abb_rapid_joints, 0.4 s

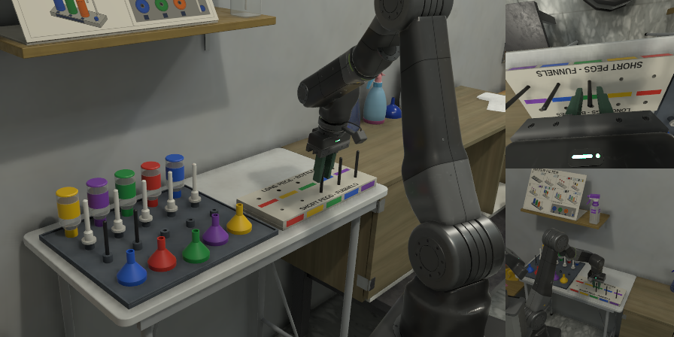R joints 28 31 91 3 50 -19, 463 -282 73, 13 -3 -99, 20 98 0, 26. Torso joints 308. Base. Camera -124 902 641, 51 -76 -39, -82 -57 2
MoveAbsJ [28.4,31.4,90.6,2.9,50.5,-18.7], vmax, fine, tool0;
g_MoveTo 25.7;
Set_torso [308.4];
Set_base [0.0,0.0,0.0];

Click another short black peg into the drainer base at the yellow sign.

MoveAbsJ [28.0,28.2,88.3,2.6,56.0,-18.0], vmax, fine, tool0;
Set_base [0.1,0.0,0.0];
